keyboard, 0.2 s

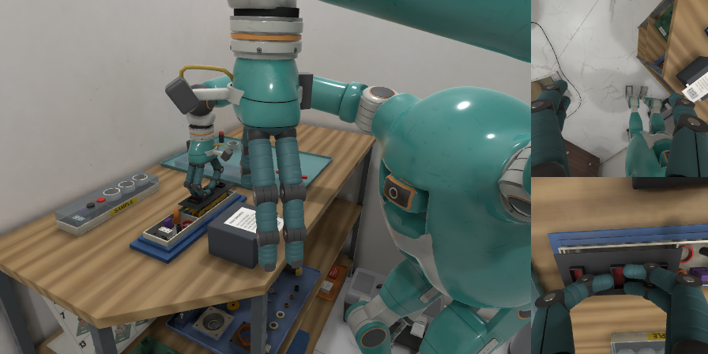R -138 403 764, 3 100 0, -47 2 -88, 11, tips 0 -16 130, 12 12 131, -12 12 131. L 1 174 300, 0 100 0, -23 0 97, 126, tips 0 75 145, 12 -74 147, -12 -74 147. Base. Camera 462, 1 42 91, 100 -3 0

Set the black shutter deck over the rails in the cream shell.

R> d2 f3 s1 q1 x11
